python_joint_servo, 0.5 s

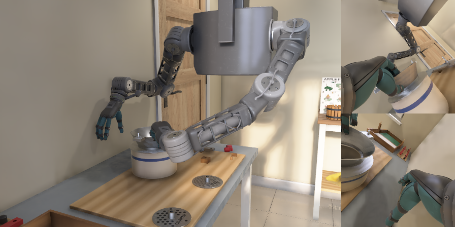R joints -41 28 30 134 39 -64 1, 333 -413 131, 0 0 -100, 100 0 0, 96, tips 15 -12 123, 21 106 124, 4 106 125, -13 107 122. L joints 51 -5 -66 35 132 -93 -109, 414 -147 148, -50 -57 -65, 45 47 -76, 14, tips 15 -33 124, 24 -62 125, 6 -62 125, -10 -41 61. Torso joints 518. Base. Camera 1292 353 449, -87 -45 -19, -45 89 -2
right.servo_j([-0.714, 0.496, 0.517, 2.344, 0.689, -1.110, 0.024])
right.gripper.move(0.096)
right.move_thumb(0.015, -0.012, 0.123)
right.move_index(0.021, 0.106, 0.124)
right.move_middle(0.004, 0.106, 0.125)
right.move_ring(-0.013, 0.107, 0.122)
left.servo_j([0.896, -0.091, -1.151, 0.606, 2.303, -1.617, -1.902])
left.gripper.move(0.014)
left.move_thumb(0.015, -0.033, 0.124)
left.move_index(0.024, -0.062, 0.125)
left.move_middle(0.006, -0.062, 0.125)
left.move_ring(-0.010, -0.041, 0.061)
torso.move(0.518)
base.move(0.000, 0.000, 0.000)

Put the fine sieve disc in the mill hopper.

right.servo_j([-0.716, 0.495, 0.516, 2.344, 0.689, -1.108, 0.023])
left.servo_j([0.934, 0.039, -1.178, 0.822, 2.341, -1.553, -1.784])
left.gripper.move(0.024)
left.move_thumb(0.015, -0.027, 0.124)
left.move_index(0.024, -0.066, 0.125)
left.move_middle(0.006, -0.067, 0.125)
left.move_ring(-0.010, -0.040, 0.066)
